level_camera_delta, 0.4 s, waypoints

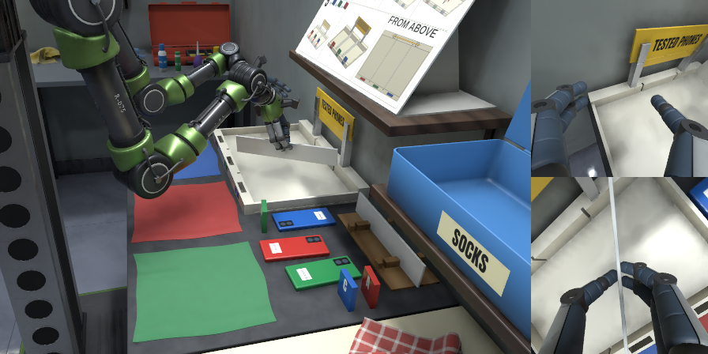R 76 525 1178, 39 92 -2, -31 11 -95, 0, tips 0 -9 145, 12 8 146, -12 8 146. L 71 481 1467, 88 44 -20, -22 0 -98, 89, tips 0 54 146, 12 -52 147, -12 -52 147. Base. Camera 625, 2 47 88, 100 -3 0

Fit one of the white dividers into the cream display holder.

R468503620490447502501t500513494i500490495m500486493 L500500500500500500501t500500500i500500500m500500500 B500500500
